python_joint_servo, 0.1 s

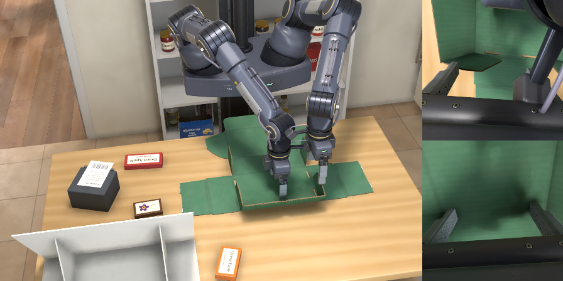R joints -17 78 2 58 -27 53 -55, 580 8 15, 0 0 -100, 100 0 0, 110. L joints -3 65 11 61 -35 61 -63, 619 113 98, 3 0 -100, -100 0 -3, 100. Torso joints 591. Base. Camera 1828 -299 1218, -78 7 -62, 13 99 -5
right.servo_j([-0.294, 1.353, 0.036, 1.021, -0.465, 0.932, -0.960])
right.gripper.move(0.110)
left.servo_j([-0.055, 1.126, 0.189, 1.065, -0.603, 1.066, -1.106])
left.gripper.move(0.100)
torso.move(0.591)
base.move(0.000, 0.000, 0.000)

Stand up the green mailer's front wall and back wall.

right.servo_j([-0.286, 1.380, 0.030, 1.014, -0.469, 0.906, -0.957])
left.servo_j([-0.039, 1.087, 0.212, 1.168, -0.628, 1.047, -1.062])
left.gripper.move(0.099)
torso.move(0.588)
